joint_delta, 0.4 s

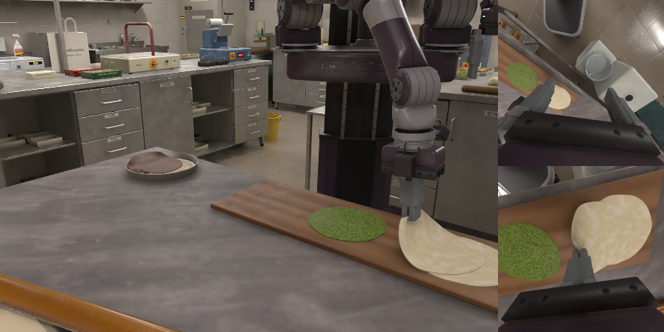R joints -26 70 14 52 4 39 54, 545 55 75, 5 7 -100, 52 85 9, 3. L joints 9 8 9 129 0 33 -9, 341 236 301, 0 0 -100, 0 100 0, 94. Torso joints 872. Base. Camera 1292 -108 408, -93 -17 -32, -18 98 -1

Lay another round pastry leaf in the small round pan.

R517333526624495521544497 L499500500500500499501500 B500500500
